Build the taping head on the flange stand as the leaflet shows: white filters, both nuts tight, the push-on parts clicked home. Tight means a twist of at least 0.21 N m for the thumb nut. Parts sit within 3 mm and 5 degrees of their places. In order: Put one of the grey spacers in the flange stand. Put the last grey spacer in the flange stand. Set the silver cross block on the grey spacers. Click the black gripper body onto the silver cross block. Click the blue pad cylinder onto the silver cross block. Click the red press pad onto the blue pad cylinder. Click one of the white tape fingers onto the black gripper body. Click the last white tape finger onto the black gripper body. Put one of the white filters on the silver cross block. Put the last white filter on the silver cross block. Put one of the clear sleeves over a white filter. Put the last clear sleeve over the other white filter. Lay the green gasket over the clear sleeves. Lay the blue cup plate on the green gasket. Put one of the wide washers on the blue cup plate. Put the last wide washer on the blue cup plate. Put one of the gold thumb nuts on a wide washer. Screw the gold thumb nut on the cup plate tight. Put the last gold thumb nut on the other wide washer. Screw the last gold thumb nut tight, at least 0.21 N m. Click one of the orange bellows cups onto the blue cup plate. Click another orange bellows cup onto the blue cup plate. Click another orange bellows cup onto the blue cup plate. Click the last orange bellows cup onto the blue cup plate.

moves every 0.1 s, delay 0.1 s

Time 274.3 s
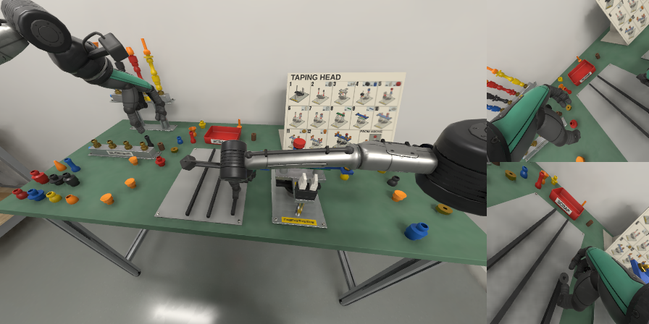C541 R499598333500600499510501599019t517523607i517570608m506543574r490540566l479539559e580537288 L444548349500600500472500404056t515489625i524418626m506418625r490460566l478461559e386527264 E507531

R501505500
R500505500
R500505499
R500505499
R500505500
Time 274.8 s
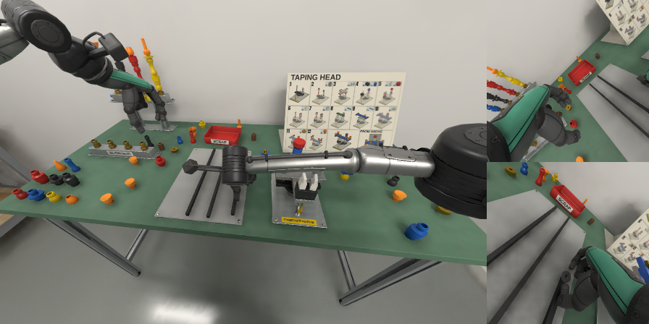C541 R500600333500600500510500599019t517523607i517570608m506543574r490540566l479539559e580538288 L444548349500600500472500404056t515489625i524418626m506418625r490460566l478461559e386527264 E507531

R500499500
hold
hold
hold
hold
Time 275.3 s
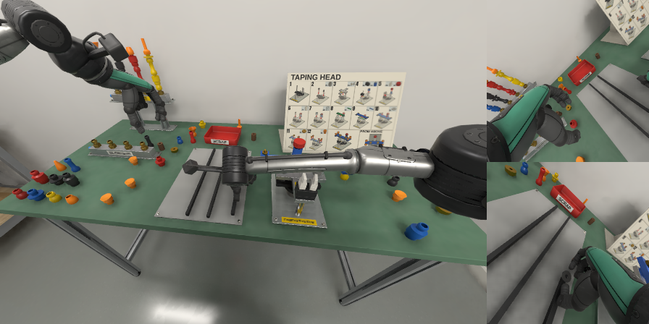C541 R500600333500600499510501599019t517523607i517570608m506543574r490540566l479539559e580538288 L444548349500600500472500404056t515489625i524418626m506418625r490460566l478461559e386527264 E507531

hold
Rt500505500i500495500
R499501499
Ri501495500
Ri501495500
